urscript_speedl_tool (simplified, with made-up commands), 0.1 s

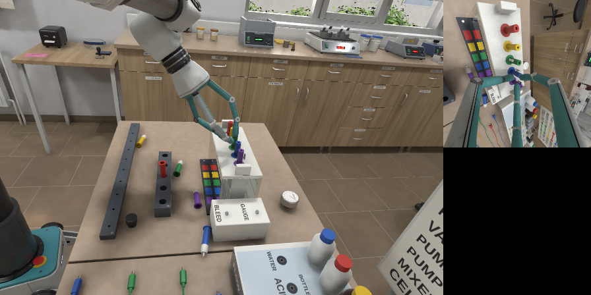R 54 333 552, 62 78 -6, 67 -57 -47, 15, tips 0 -14 199, 12 6 200, -13 7 200. Base. Camera 526, 6 55 83, 100 -10 0

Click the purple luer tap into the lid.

speedl(in_tool([-0.015, 0.077, 0.017, 0.82, -0.67, 1.00]), a=5)
rq_move(245)
set_thumb([0.000, 0.016, 0.000])
set_index([-0.018, -0.011, 0.000])
set_middle([0.017, -0.014, 0.000])
set_base([0.000, 0.000, 0.00])
